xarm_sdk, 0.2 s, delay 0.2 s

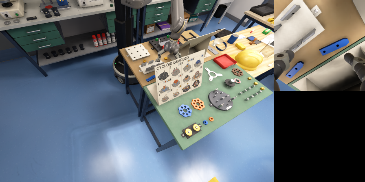R 651 -347 925, 3 -5 -100, 93 37 1, 109, tips 0 -67 176, 30 125 157, 0 65 178, -30 123 159. Base. Camera 852 -1098 1588, -29 45 -84, 81 59 4
arm.set_servo_cartesian([650.5, -346.8, 924.9, 179.4, 3.6, 111.6])
arm.set_gripper_position(606)
arm.move_thumb(0.0, -66.8, 176.0)
arm.move_index(30.3, 124.6, 157.0)
arm.move_middle(0.0, 65.1, 178.3)
arm.move_ring(-30.3, 122.8, 158.7)
base.move(0.0, 0.0, 0.0)

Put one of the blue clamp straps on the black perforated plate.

arm.set_servo_cartesian([587.5, -370.3, 926.5, 179.9, 0.5, 65.9])
arm.set_gripper_position(604)
arm.move_thumb(0.0, -67.4, 176.0)
arm.move_index(30.3, 125.0, 157.3)
arm.move_middle(0.0, 65.3, 177.9)
arm.move_ring(-30.3, 125.1, 157.2)
base.move(0.1, 0.0, 0.0)
